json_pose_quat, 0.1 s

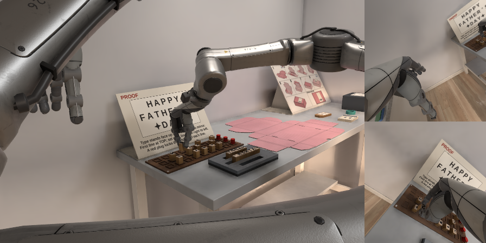R 767 -69 79, 1 0 -100, 100 -7 1, 2, tips 16 37 134, 20 63 136, 7 47 71, -11 44 63. L 584 336 280, 0 0 -100, -100 0 0, 104, tips 9 10 133, 25 -112 135, 6 -113 135, -11 -113 131. Base. Camera 142 495 364, 72 -65 -25, -68 -73 -5
{"right": {"position": [0.767, -0.069, 0.079], "rotation": [0.002, 0.730, 0.683, 0.005], "gripper": 0.002, "thumb": [0.016, 0.037, 0.134], "index": [0.020, 0.063, 0.136], "middle": [0.007, 0.047, 0.071], "ring": [-0.011, 0.044, 0.063]}, "left": {"position": [0.584, 0.336, 0.280], "rotation": [0.002, 0.707, -0.707, 0.000], "gripper": 0.104, "thumb": [0.009, 0.010, 0.133], "index": [0.025, -0.112, 0.135], "middle": [0.006, -0.113, 0.135], "ring": [-0.011, -0.113, 0.131]}, "base": [0.000, 0.000, 0.000]}

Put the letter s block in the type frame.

{"right": {"position": [0.725, -0.100, 0.079], "rotation": [-0.001, 0.733, 0.680, -0.001], "gripper": 0.000, "thumb": [0.018, 0.057, 0.126], "index": [0.021, 0.042, 0.127], "middle": [0.007, 0.048, 0.068], "ring": [-0.011, 0.045, 0.061]}, "left": {"rotation": [0.001, 0.707, -0.707, 0.000]}}
